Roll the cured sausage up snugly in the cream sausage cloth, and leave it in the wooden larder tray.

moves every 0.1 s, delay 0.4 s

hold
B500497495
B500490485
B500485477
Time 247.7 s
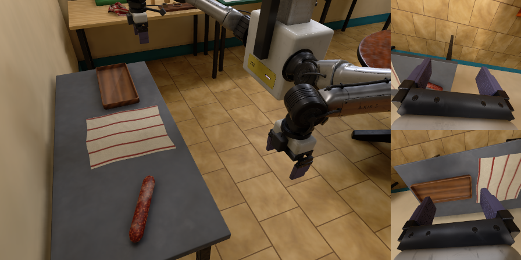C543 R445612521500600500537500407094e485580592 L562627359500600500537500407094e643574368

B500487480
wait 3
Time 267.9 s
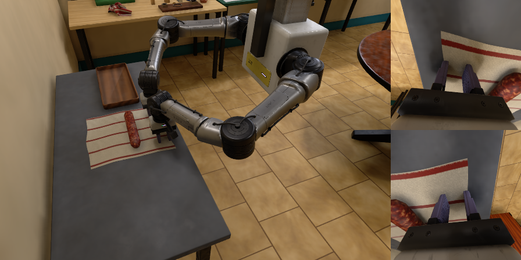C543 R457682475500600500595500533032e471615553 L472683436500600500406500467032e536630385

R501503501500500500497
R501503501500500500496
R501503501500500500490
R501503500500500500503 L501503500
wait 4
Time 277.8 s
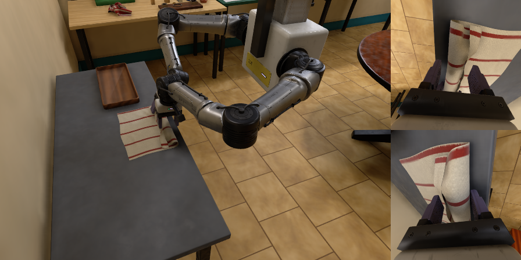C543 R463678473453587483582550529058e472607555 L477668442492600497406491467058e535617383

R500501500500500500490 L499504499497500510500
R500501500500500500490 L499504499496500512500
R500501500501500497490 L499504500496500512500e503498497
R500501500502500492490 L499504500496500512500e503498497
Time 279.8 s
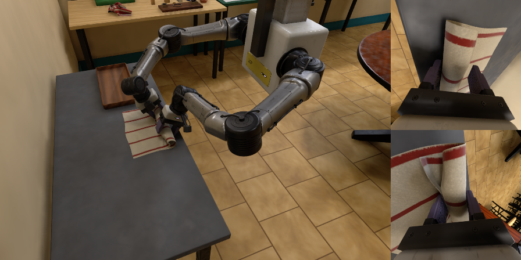C543 R464677473547587516582450528042e474620539 L473678441453587484418451471058e538622381

R501500501 L500502500
L500501500500500500460
L500501500500500500490
R499500500499500504500 L500500500501500496490
R499500499497500510500e498489511 L500501500503500490490
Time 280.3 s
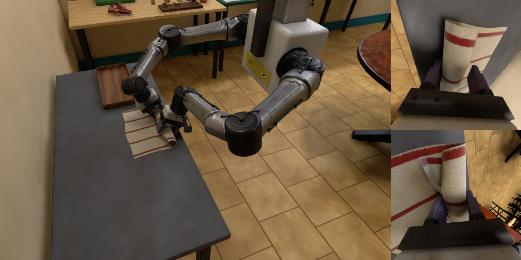C543 R464677473547587516582450529042e474620539 L473678441453587484418450471051e538623381

R497499499493500518500 L500501501507500482490
R496498499491500526500 L501501500509500474500
R496499500490501531500e497474525 L502501500511500468500
R496499499488500534500 L502501501512500466500e484502517
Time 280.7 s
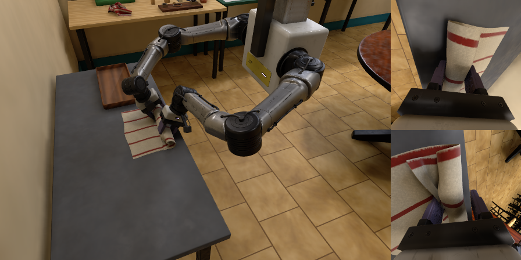C543 R464677473546587516582451529058e474620540 L473678441454587484418451471041e538622381

R496500499488500534500e499480517 L502500501512500466500
R497500498488500532500e500486512 L502500501512500467500
R497503499489500529500 L501500501511500470500
R497501498491499525500 L501499501509500475500
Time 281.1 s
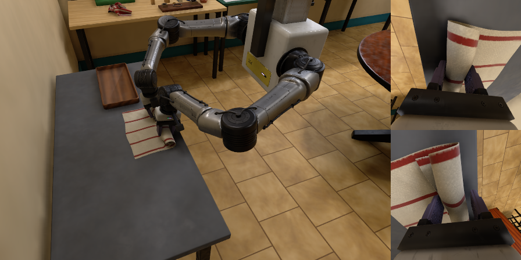C543 R463677472511599504594488532058e472611548 L473678441488599496406487467041e534622385

R498500499495500514500 L502499501505500486500
R499500499498500505500 L501500500
L500500499500501499500
hold
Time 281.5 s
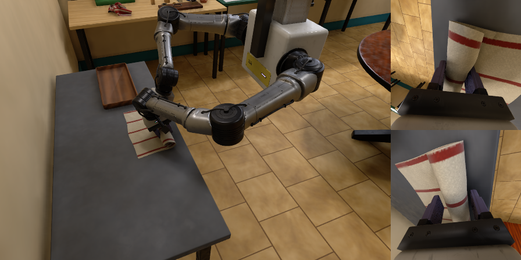C543 R461678472464593487588538530058e472605554 L473678441536593513413538469040e527625394

L500500500500500500500
hold
R500501500500500500460 L500500500500500500518
R500501500500500500460 L500499500
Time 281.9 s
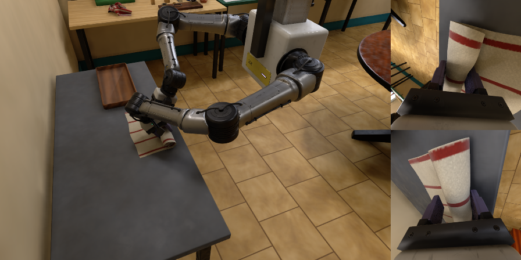C543 R461678471453586483582550528058e472605554 L474678441547587517418550471040e524627398

R500501501500500500460
L500499500
R500501500500500500460 L500499500
R500501500500500500460 L501499500
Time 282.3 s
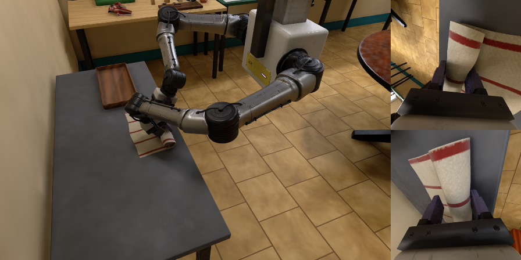C543 R461678472453586483582550529058e472605554 L474678441547586517418550471040e524627398

R500502500500500499490 L501499500500500501500
R501502500502500495490 L500500500498500505500
R501502500504500490490 L499500500496500510500
R501502500507500482500 L498500499494500518500
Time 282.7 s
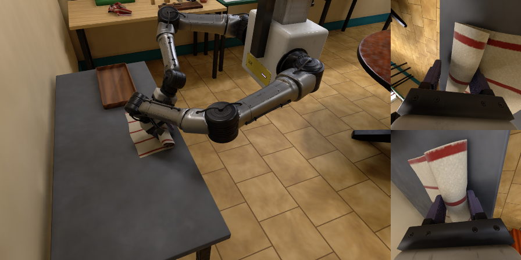C543 R460678472453586483582550528046e472605554 L474677441547586517418550471058e524627398

R501502501509500474500 L497499498491500525500e513486480
R501502501512500468500 L496498498489500531500
R502502500513500465500 L496499499488500534500
R503502500512500465500 L497501499488500534500
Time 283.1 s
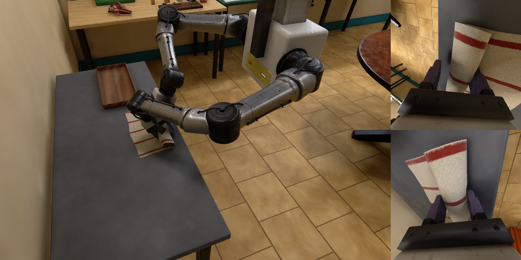C543 R460678472459590485585544530046e472605554 L473677441541590514415543470058e526626396

R504501500511500466500 L497501499489500533500
R503500500511499469500 L497502499490500530500
R502500500509499475500 L497502499492500524500
R502500500505500485500 L498501499495501514500
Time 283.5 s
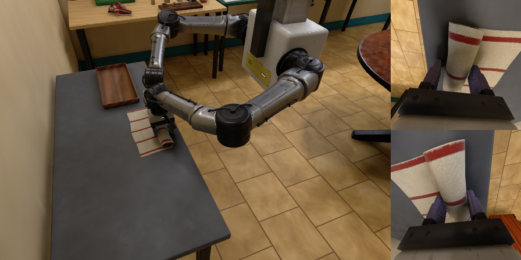C543 R460678472501600500595499533045e472609549 L471677440499600499406498467058e532620387

hold
L499500500500500501500
R500500500500499500500 L499500500
hold
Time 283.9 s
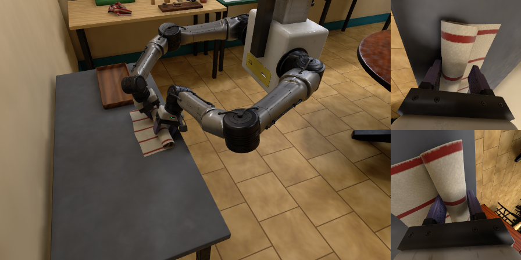C543 R461678472543589515584455529044e474619538 L470678440457589484416454470058e537621382

hold
R500499501500500500513 L500500500500500500460
L500501500500500500460e499498501
R501499500 L500501500500500500460e499498501
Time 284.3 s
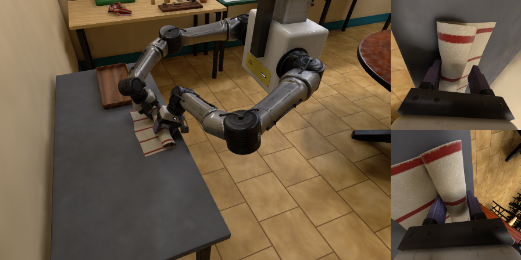C543 R461678472547587516582450528044e475620536 L470678440453587483418450471058e537621382

R501499500 L500501500e499498501
R500498500 L500502500
L500501500500500499460
R499500500499500504500e499493504 L500501500502500495490
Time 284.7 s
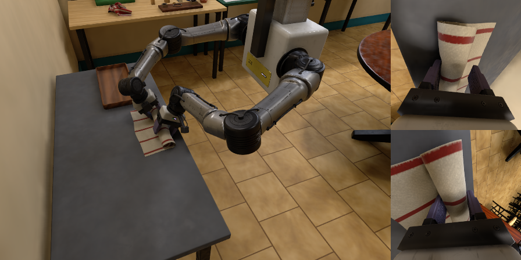C543 R461678472547587516582451528044e474620537 L470678440453587483418450471058e537621382

R499500500497500510500 L500502500504500490490
R498499499494500518500 L500502500506500482490
R496499499491500525500 L501502501509499475500
R495499499489500531500 L502502501511499468500
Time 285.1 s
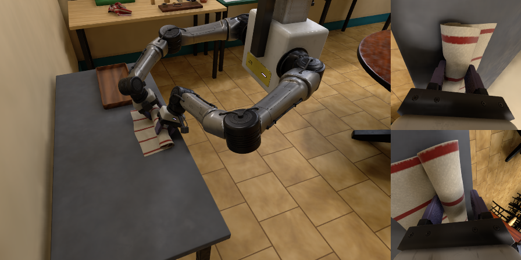C543 R461677472547587516582451528058e474620537 L470678440453587483418450471041e537620382

R496499499488500534500e498471523 L503502501512500465500
R498500499488499534500e500473518 L503503502513500465500
R498501500488499533500 L503502502513500466500
R498502499489500529500 L503502502512501469500
